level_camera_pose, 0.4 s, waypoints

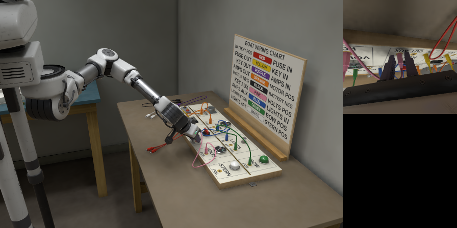R 96 652 1108, 44 76 47, -74 0 68, 23. Base. Camera 700, 0 43 90, 100 1 0
R524663527544576547426500568023 B500500500

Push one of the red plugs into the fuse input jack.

R507648520519596519431500572023
